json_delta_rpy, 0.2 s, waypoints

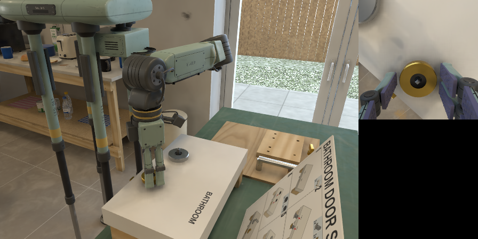R 471 -460 138, 0 0 -100, 62 -78 0, 56. Base. Camera 710 -949 529, -29 86 -42, 95 32 -1

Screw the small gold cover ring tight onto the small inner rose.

{"arm": {"position": {"x": 0.3, "y": -0.2, "z": 0.3}, "rotation": {"roll": 0.0, "pitch": 0.0, "yaw": 2.5}}}
